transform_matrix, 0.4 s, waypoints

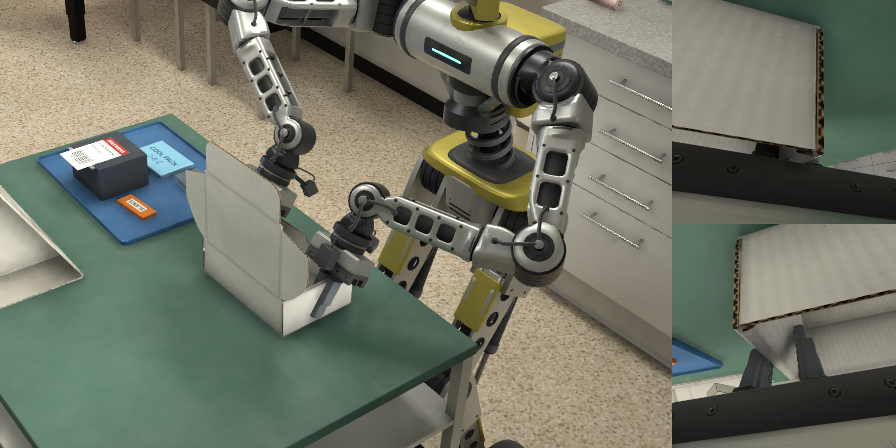R 492 -103 51, 57 -1 -82, 0 100 -1, 22. L 492 115 24, 55 2 -84, -2 100 1, 9. Base. Camera 1344 1138 1093, -55 -63 -56, -77 63 4
right matrix: -0.823 0.003 0.569 0.492 -0.002 1.000 -0.009 -0.103 -0.569 -0.008 -0.823 0.051; gripper: 0.022
left matrix: -0.837 -0.017 0.546 0.492 -0.009 1.000 0.017 0.115 -0.547 0.009 -0.837 0.024; gripper: 0.009
base: 0.000 0.000 0.000

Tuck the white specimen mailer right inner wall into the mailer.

right matrix: -0.831 0.000 0.556 0.491 0.000 1.000 0.001 -0.111 -0.556 0.001 -0.831 0.043; gripper: 0.011
left matrix: -0.828 -0.003 0.561 0.492 -0.003 1.000 0.002 0.111 -0.561 0.000 -0.828 0.016; gripper: 0.006
